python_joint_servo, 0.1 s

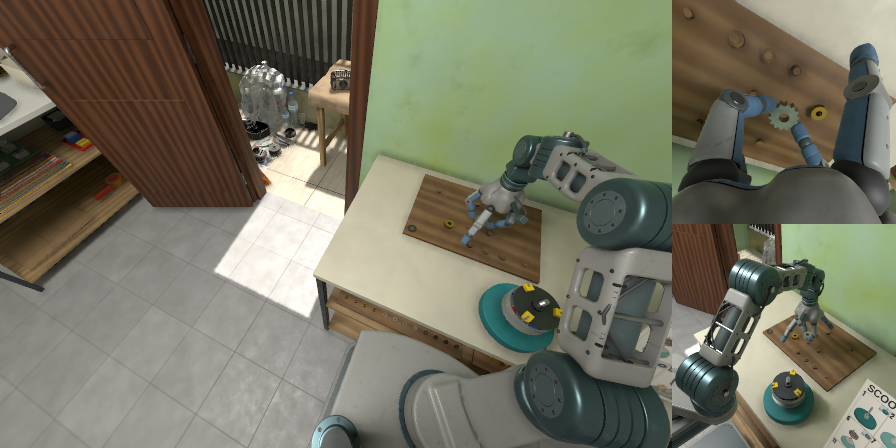R joints 55 -69 41 79 0 60 -57, 608 -28 892, 0 0 -100, 33 94 0, 35, tips 0 -27 157, 107 0 151, 0 27 157, -108 0 151. Torso joints 581. Base. Camera 6 193 1541, 51 23 -83, 41 -91 0
arm.servo_j([0.968, -1.203, 0.716, 1.381, -0.001, 1.042, -0.996])
arm.gripper.move(0.035)
arm.move_thumb(0.000, -0.027, 0.157)
arm.move_index(0.107, 0.000, 0.151)
arm.move_middle(0.000, 0.027, 0.157)
arm.move_ring(-0.108, 0.000, 0.151)
torso.move(0.581)
base.move(0.000, 0.000, 0.000)

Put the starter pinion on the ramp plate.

arm.servo_j([1.088, -1.295, 0.568, 1.537, -0.003, 1.038, -1.022])
arm.gripper.move(0.020)
arm.move_thumb(0.000, -0.021, 0.155)
arm.move_index(0.102, 0.000, 0.154)
arm.move_middle(0.000, 0.017, 0.153)
arm.move_ring(-0.109, 0.000, 0.151)
